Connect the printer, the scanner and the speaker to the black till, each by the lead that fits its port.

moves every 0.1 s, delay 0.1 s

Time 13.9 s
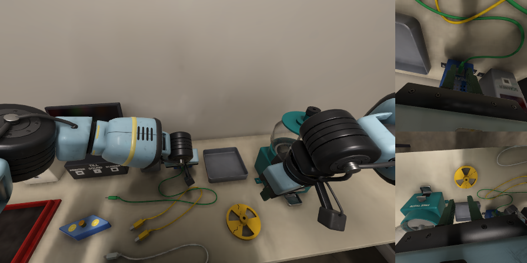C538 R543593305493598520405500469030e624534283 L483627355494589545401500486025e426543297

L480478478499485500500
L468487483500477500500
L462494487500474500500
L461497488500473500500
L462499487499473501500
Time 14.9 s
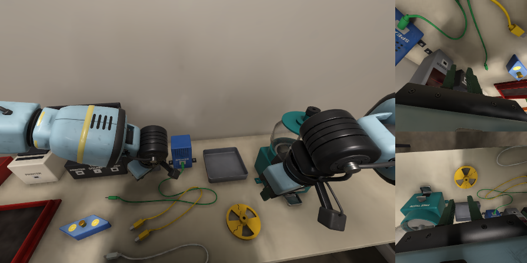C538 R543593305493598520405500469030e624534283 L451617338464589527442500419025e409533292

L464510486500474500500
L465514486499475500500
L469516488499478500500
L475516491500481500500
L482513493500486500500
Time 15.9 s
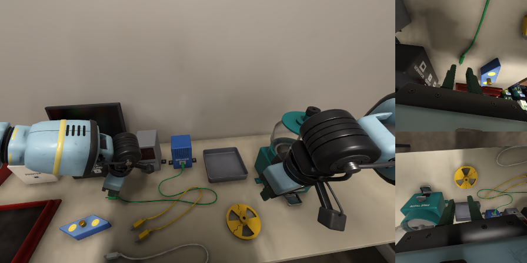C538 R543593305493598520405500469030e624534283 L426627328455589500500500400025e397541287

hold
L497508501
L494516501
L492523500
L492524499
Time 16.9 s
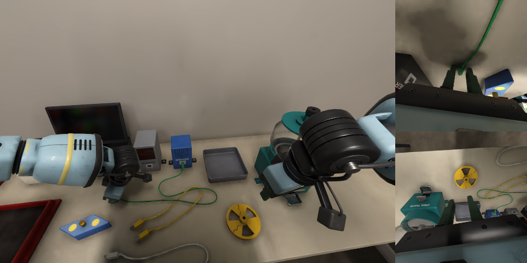C538 R543593305493598520405500469030e624534283 L422640328455589500500500400024e397547288

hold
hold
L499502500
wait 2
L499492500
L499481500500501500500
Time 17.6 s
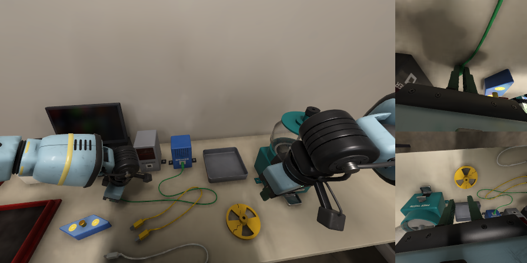C538 R543594305493598520405500469030e624534283 L422640328455589500500500400010e397547288

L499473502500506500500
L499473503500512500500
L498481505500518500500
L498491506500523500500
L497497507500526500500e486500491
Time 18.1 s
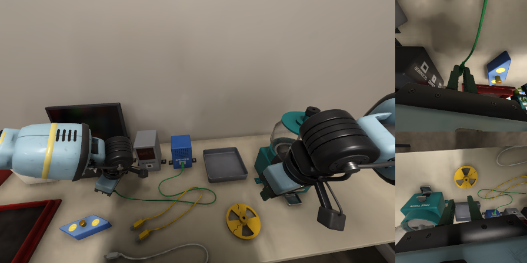C538 R543593305493598520405500469030e624534283 L421628329456589508483500401012e393540285

L498497507500526500500e484503489
L498497507500525500500
L498496507501525500500
L499498506500526500500
L499497506500526500500e481505485
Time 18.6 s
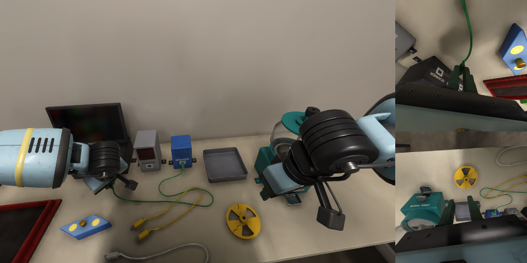C538 R543594305493598520405500469030e624534283 L420627333464589527440500420011e385539279

L499497506500525500500e481507484
L499497506500525500500e484502485
L500495506501525500500e487496486
L500498504500524500500e485502485
L500497504500521500500e486508485
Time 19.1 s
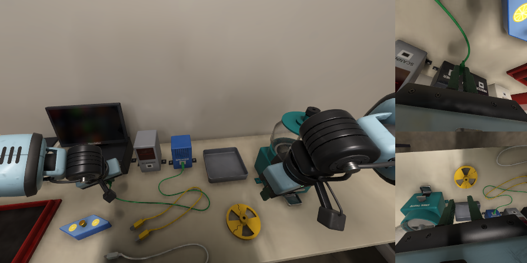C538 R543593305493598520405500469030e624534283 L420625336480589541410500457011e377540271

L499498504500518500500
L499498503501513500500
L500500501500509500500
hold
hold
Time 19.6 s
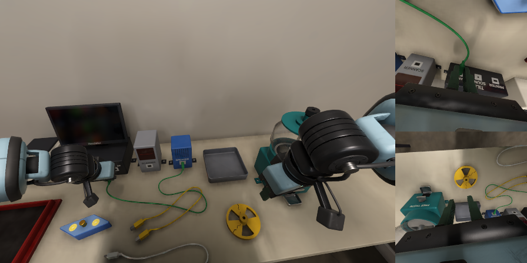C538 R543594305493598519405500469030e624534283 L419624338493589545401500486011e372542266

L500500500500500500500
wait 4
L491504501497500500500
L482508502495500499500
L475510503493500499500
L472510503492500499500
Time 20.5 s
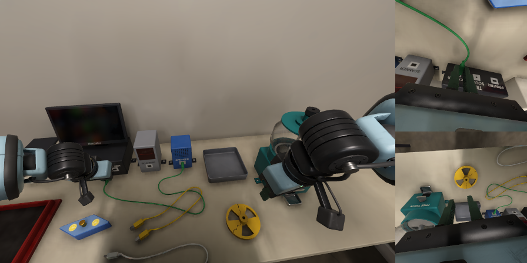C538 R543594305493598520405500469030e624534283 L416625338494591542401500487011e371542265

L472510503492500499500
L473511503492500499500
L480508507494500499500
L489504510
L496501507
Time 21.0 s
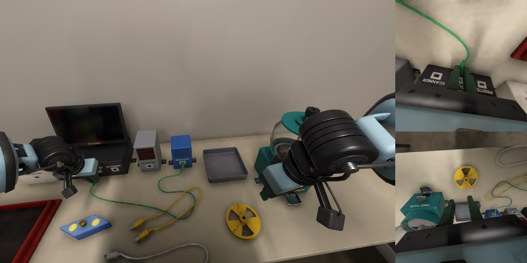C538 R543594305493598520405500469030e624534283 L402631340496596529401500487011e370544264

hold
L500500500
hold
hold
L500500503
L499500506499500500500
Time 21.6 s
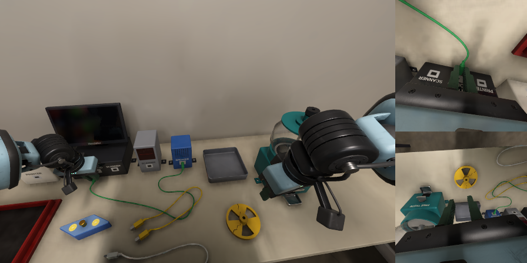C538 R543594305493598520405500469030e624534283 L401631342496596528401500487011e371544265

L499500507
L499500508
L499500510
L499500512
L499500514e507499508
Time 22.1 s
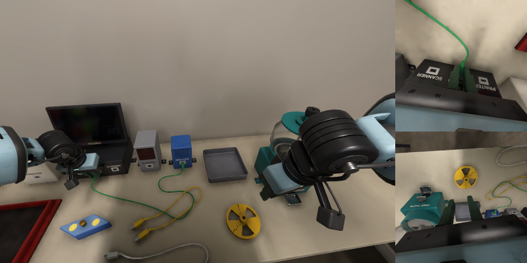C538 R543594305493598520405500469030e624534283 L400631345496596527401500486011e373545268

L499499517
L499499517
L499499514504501500500
hold
hold
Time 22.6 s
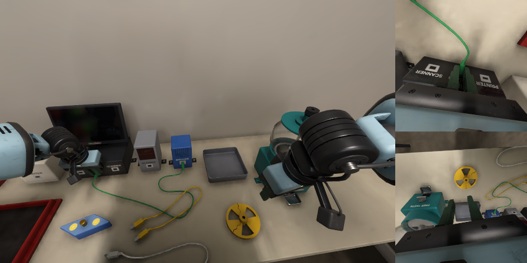C538 R543594305493598520405500469030e624534284 L400631348496597525401500486011e375545271

L500500505
L501500500
L501500499
hold
hold
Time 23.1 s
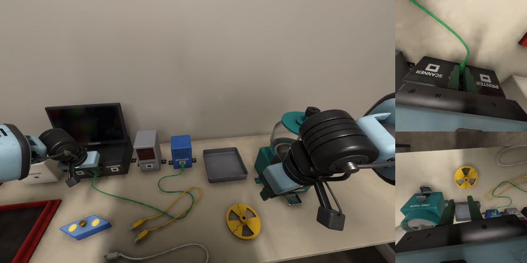C538 R543594305493598520405500469030e624534283 L400631347496596527401500487011e374545269

L502500500500500500514
hold
L501500499
hold
hold
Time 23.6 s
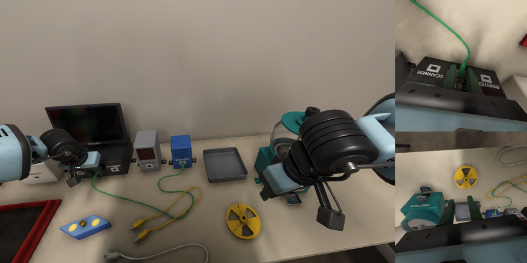C538 R543594305493598520405500469030e624534283 L400631347496596527401500487025e374545269

hold
hold
R498500499500499504503 L501490494
R496499498501498508500 L502480487
R494498496501498514500 L509472480500496500500
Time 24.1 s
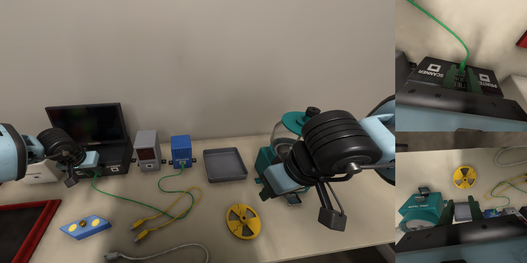C538 R543594304489598519405496468033e625534282 L400628346496596528401500487025e373544268

R492498495500497519500 L517471476499491500500
R492498495500496522500 L529480479497483500500e504483502
R491498495499496523500 L539491483496476499500e515488517
R491497495498497523500 L545497484496473499500e522490524
R491496495498498522500 L545497485496472498500
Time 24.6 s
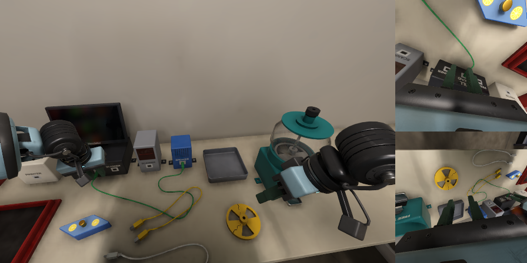C538 R538592302454587517415462463033e636543267 L415618335490597522409500459025e373536266

R493496495498499519500 L545497485497472498500
R494498496498499516500 L545500483497472498500
R496497498498500512500 L546498484497473497500
R498498498499500508500 L545498485497472497500
R499499499 L545498485498472497500e529497520
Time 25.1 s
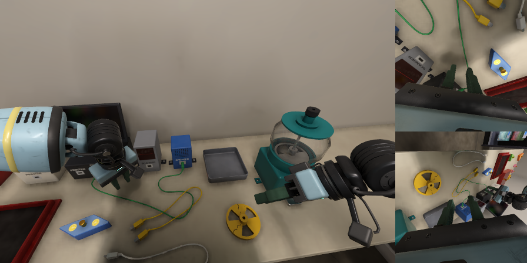C538 R535591300431571514430438464033e642548255 L437617328486598512437500423025e387534279

L546498485498472496500e529497518
L546497485499473496500e529499516
L546497485499473496500e530500515
L547498485499472496500
L547499486499472496500
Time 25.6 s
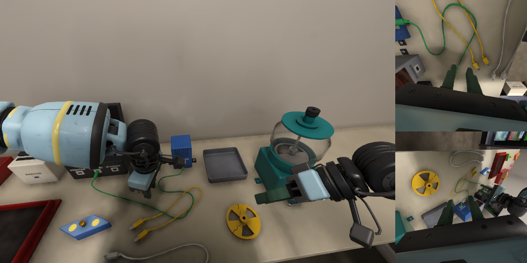C538 R535590300428569514432436464033e642549254 L462615320489599502483500401025e403533289

L547497486500472496500
L546498485501472497500
L546497486501473497500
L545498487501474496500
L540498489502476497500e529496504
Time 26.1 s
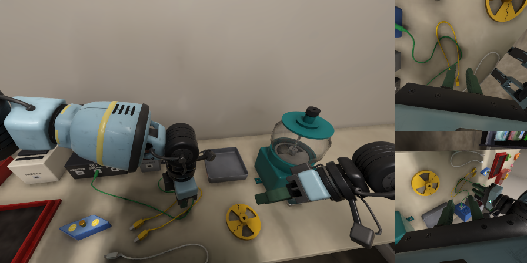C538 R535590300429569514432436464033e642549254 L490614311496600498539500408025e420533295

L532498491502480498500e527496503
L524498493501485498500e518496501
L516500495500490498500
L508499498501495499500
hold
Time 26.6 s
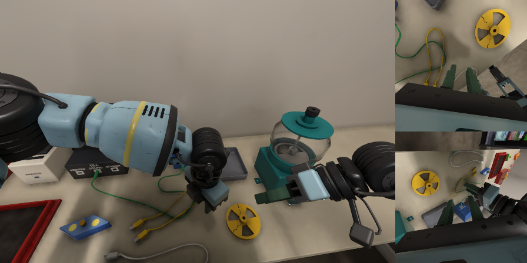C538 R535590300429569514432436464033e642549254 L504613307500600500564500423025e432532296

L500500500500500500500
hold
hold
B500503500
B500507500
L499500500 B500512500
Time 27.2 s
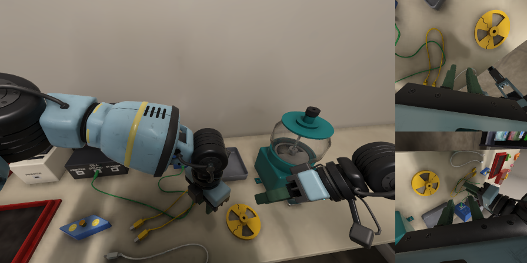C538 R535591300429569514432436464033e642549254 L504613307500600500564500423025e432532296

B500517500
B500522500
B500526500
B499529499
B499532499
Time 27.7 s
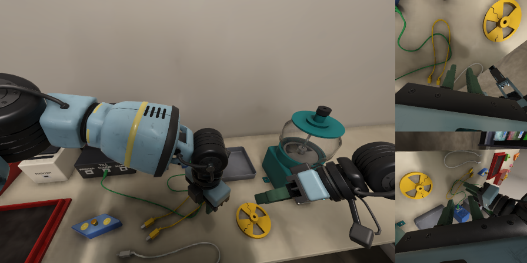C538 R535591300428568514432436464033e642549254 L504614307500600500564500423025e432532296

B500534500
R499500500 B500536500
B500537500
B500537499
B500536499
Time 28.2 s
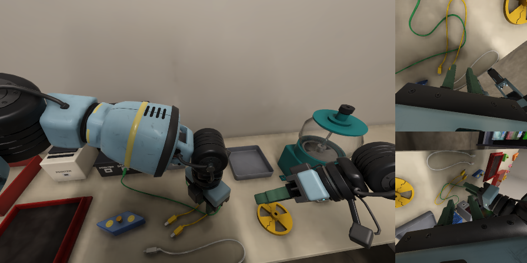C538 R535591300429569514432436464033e642549254 L504614307500600500564500423025e433532296

B499535500
B499534500
B500531500
B500528500
B500524500
